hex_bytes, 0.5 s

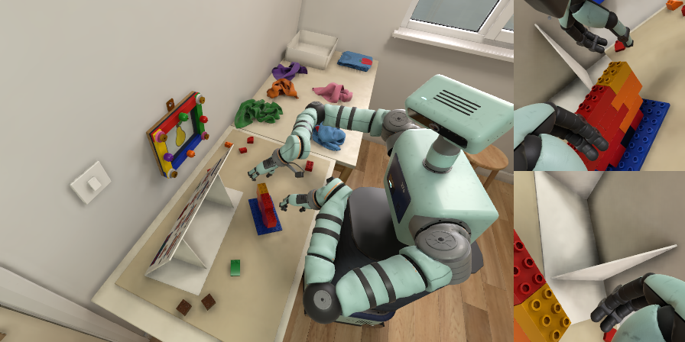R 61 729 590, -8 96 27, -96 0 -27, 41, tips 12 12 104, 17 66 105, 3 66 105. L 176 752 471, 2 99 13, 98 0 -18, 42, tips 13 -12 104, 18 -66 105, 3 -67 105. Base. Camera 868, 5 76 65, 100 -6 0

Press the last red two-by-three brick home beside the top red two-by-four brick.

2D2803AAB7D898F77C7DF800800800800800800800800800D3791D9C27EF9C18787BC800800800800800800800800800800800800
